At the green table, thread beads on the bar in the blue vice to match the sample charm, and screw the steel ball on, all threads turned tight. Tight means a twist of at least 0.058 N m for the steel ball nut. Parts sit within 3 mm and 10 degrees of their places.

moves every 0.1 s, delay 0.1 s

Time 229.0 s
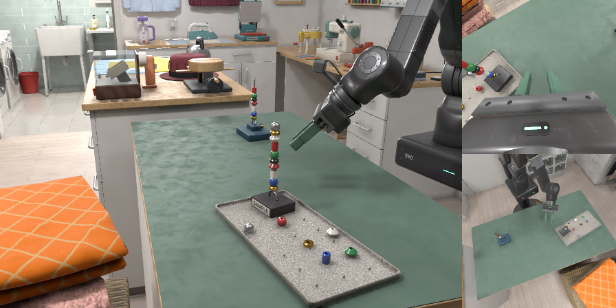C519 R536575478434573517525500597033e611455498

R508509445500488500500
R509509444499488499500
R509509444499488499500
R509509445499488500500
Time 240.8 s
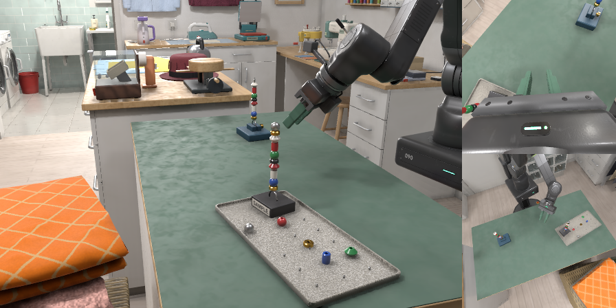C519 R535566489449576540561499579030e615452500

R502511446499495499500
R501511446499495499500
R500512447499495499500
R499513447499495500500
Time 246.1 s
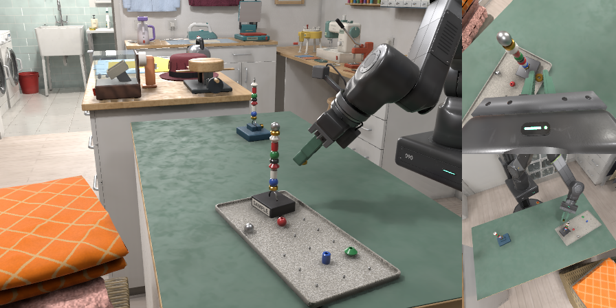C519 R534572456447578532552500585016e614463479

R501485553500504500500
R500485552500504500500
R500485552500505500500
R499486552501505500500
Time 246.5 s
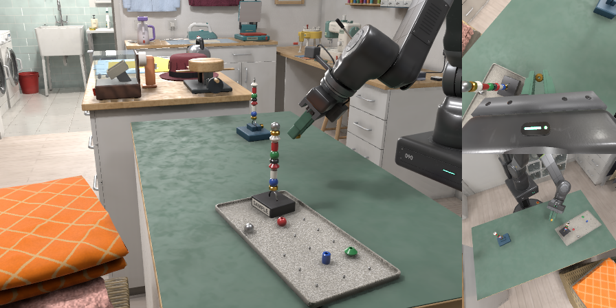C519 R534567476449579535557500582016e615455493

R498486553501505500500
R498487553500505500500
R497487552500505500500
R496488552501504500500
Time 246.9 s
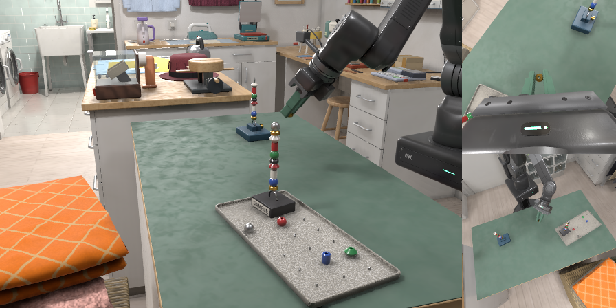C519 R533560502452579539564500577016e617449505

R496488552501504500500
R496488552500505501500
R495489552500505501500
R493490552500505500500
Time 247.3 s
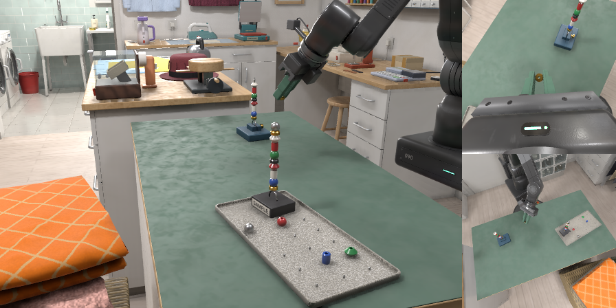C519 R530555525455579542569500573016e619446516

R493490552501505500500
R492490552501505500500
R492490552500505500500
R491491551500505500500
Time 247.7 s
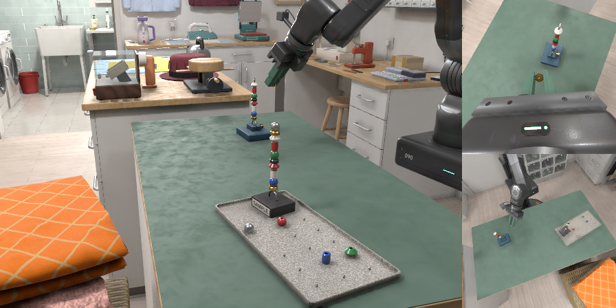C519 R527552545458579545573500568016e619445525

R490492550501505501500
R491494544501504501500
R492495536501503500500
R492497524
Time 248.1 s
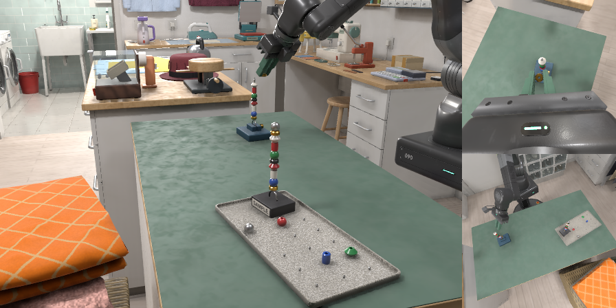C519 R522549569461579548578500563016e616446532

R493500515500501500500
R495501508
R498500504
hold
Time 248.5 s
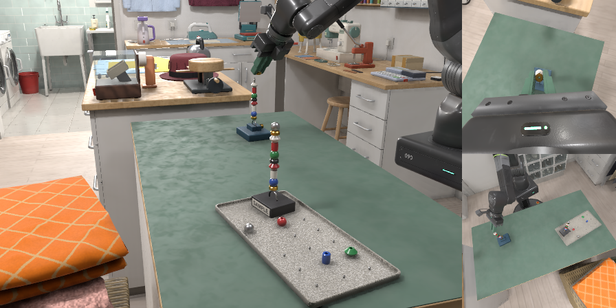C519 R519549575462579549579500562016e612447535

R501499500
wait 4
R502499498
hold
hold
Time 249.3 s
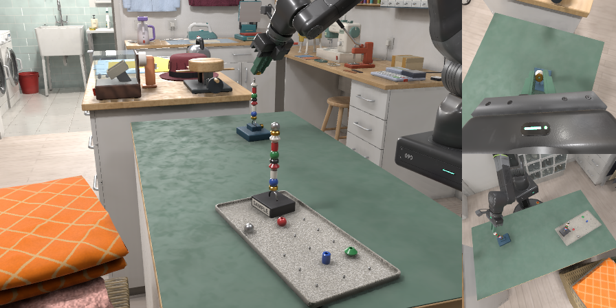C519 R519549575462579549579500562016e612447535

hold
R499500503
R496500506
R495502507
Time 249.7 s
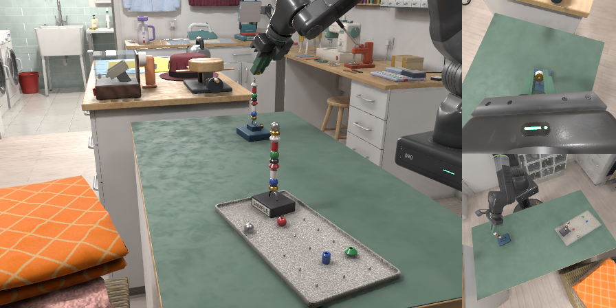C519 R518549576462579549579500562016e612447535

R496504505
R499505503
R501505501
R501506499
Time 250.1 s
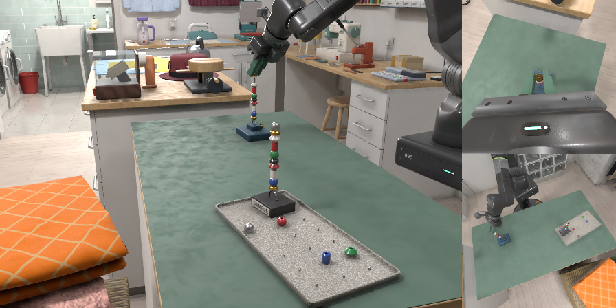C519 R517551578462579549579500562016e609448536

R501507499
R501507499
R501506500500500501514
R501503500
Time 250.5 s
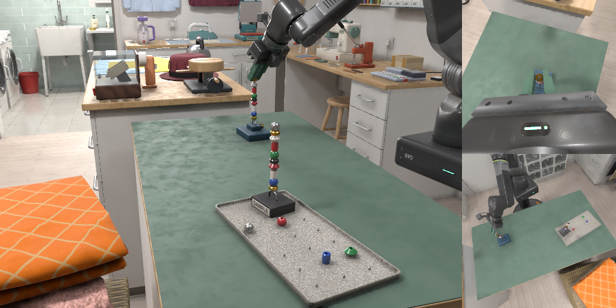C519 R517554578462579549579500561016e607449537

R501500499500500500500
R502499499
hold
R501499500
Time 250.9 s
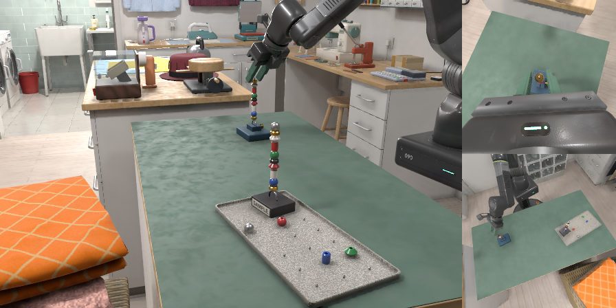C519 R517555578462579549579500561030e607450537

hold
hold
R505497495
R509495489
R514492478500499500500
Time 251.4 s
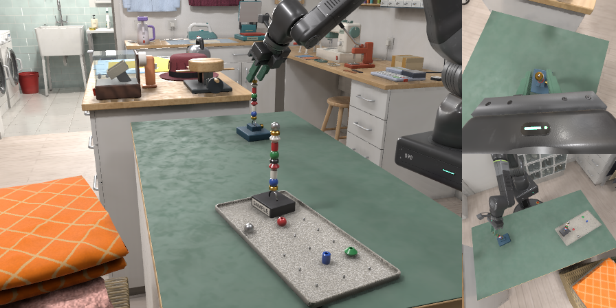C519 R518555576462579549579500561030e607449536

R515492468500497498500
R507495459499492495500
R496500452498487493500
R490503449497485492500
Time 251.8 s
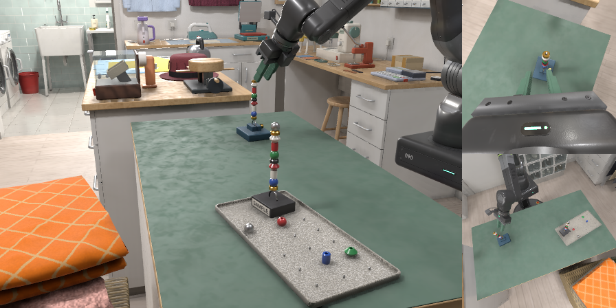C519 R521552561462581545573497568030e613447531

R488504449497484491500
R488504449497483491500
R489504449497484491500
R489503450497484491500
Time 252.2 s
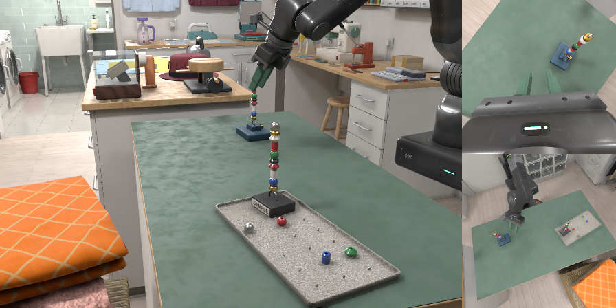C519 R516554539464587532553491584030e611448524

R489503450497484491500
R489503450497484491500
R490504449497484491500
R490503450497484491500
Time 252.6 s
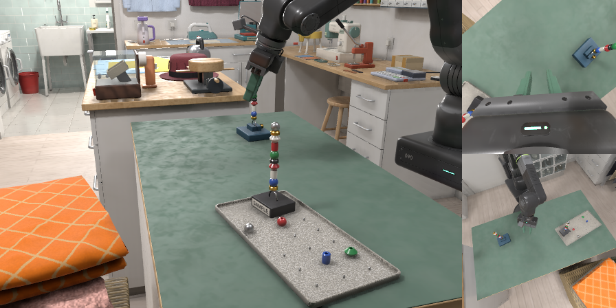C519 R511556516470593521530488595030e606452517

R490503450497484491500
R490503450497484491500
R490504450497484492500
R491505449497484492500
